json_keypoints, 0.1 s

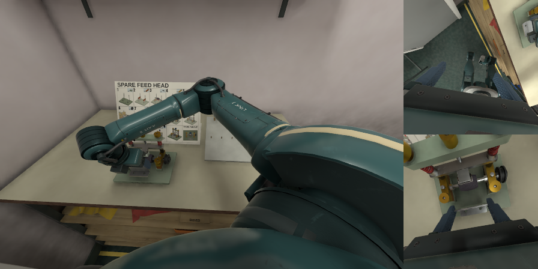R 474 -87 928, 30 -28 -91, -71 -71 -2, 71. L 305 177 1165, 0 0 -100, 0 -100 0, 110. Base. Head -42 40. Camera 93 -57 1325, 57 -51 -64, -67 -74 0
{"right": {"points": [438.2, -53.7, 1037.5, 506.3, -54.9, 928.7, 441.8, -119.4, 927.3]}, "left": {"points": [305.1, 177.4, 1284.5, 305.3, 112.2, 1164.6, 305.0, 242.2, 1164.4]}, "base": [0.0, 0.0, 0.000], "head": [-0.735, 0.697]}

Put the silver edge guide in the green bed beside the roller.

{"right": {"points": [442.2, -58.9, 1032.8, 506.9, -63.5, 924.0, 449.2, -121.2, 922.7]}, "left": {"points": [304.9, 177.5, 1284.5, 305.2, 112.3, 1164.6, 304.9, 242.3, 1164.4]}, "base": [-0.1, -0.1, 0.000], "head": [-0.732, 0.698]}
